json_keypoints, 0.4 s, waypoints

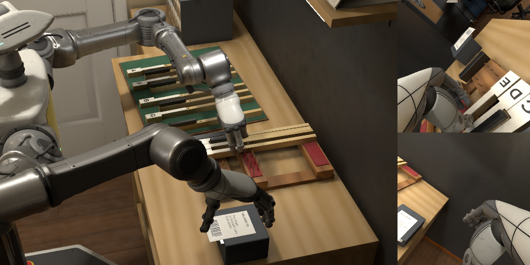R 471 -513 287, 0 0 -100, 100 0 0, 104, tips 9 -10 133, 25 112 135, 7 113 135, -11 113 131. L 608 -54 77, 22 -3 -98, -2 100 -4, 16, tips 16 -35 134, 26 -67 136, 7 -68 135, -12 -47 60. Base. Camera 228 -1284 1152, 17 76 -63, 97 -23 -1
{"right": {"points": [471.3, -513.2, 406.8, 409.2, -512.9, 286.9, 532.9, -512.9, 286.7], "thumb": [8.8, -10.0, 133.1], "index": [24.9, 112.2, 134.9], "middle": [6.5, 112.7, 135.3], "ring": [-11.4, 113.1, 131.3]}, "left": {"points": [582.1, -50.3, 194.1, 608.0, -36.4, 76.4, 608.8, -72.5, 77.8], "thumb": [16.0, -35.2, 133.9], "index": [26.3, -67.2, 135.9], "middle": [7.5, -67.9, 135.4], "ring": [-11.5, -46.6, 60.3]}, "base": [0.0, 0.0, 0.000]}

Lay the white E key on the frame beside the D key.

{"right": {"points": [471.4, -512.5, 407.0, 409.4, -512.1, 287.1, 533.1, -512.2, 286.9]}, "left": {"points": [581.6, -44.2, 211.2, 607.5, -28.4, 93.4, 608.4, -68.1, 95.0], "thumb": [15.1, -31.2, 133.8], "index": [26.3, -67.5, 135.9], "middle": [7.4, -68.4, 135.4], "ring": [-11.0, -45.9, 60.7]}, "base": [-0.2, 0.3, 0.000]}
